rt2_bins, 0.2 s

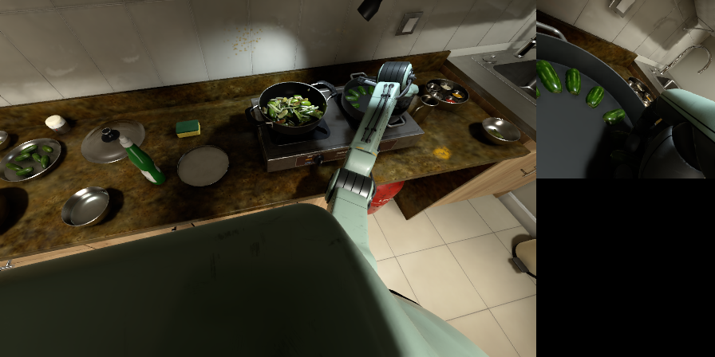R 652 578 985, 20 -1 -98, 87 47 17, 9, tips 22 36 129, 24 74 130, 8 54 76, -13 52 68. Base. Head 76 58. Camera 47 67 1526, 13 51 -85, 97 -24 0

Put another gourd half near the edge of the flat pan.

0 128 128 127 128 128 128 255 128 128 128 128 128 128 128 128 128 128 128 128 128 128 128 128 128
